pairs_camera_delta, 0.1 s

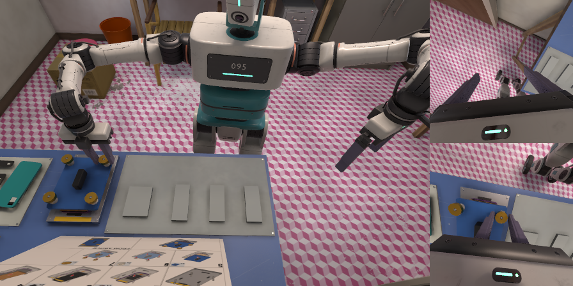R -375 56 784, -3 60 80, 100 0 4, 40. L 400 37 645, -3 60 80, -87 38 -32, 128. Base. Camera 743, 3 -60 -80

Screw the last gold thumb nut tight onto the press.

R: position x=+0 y=+0 z=+0 rotation rx=+0.0 ry=+0.1 rz=+0.1 grip=-11 | L: position x=+0 y=+0 z=+0
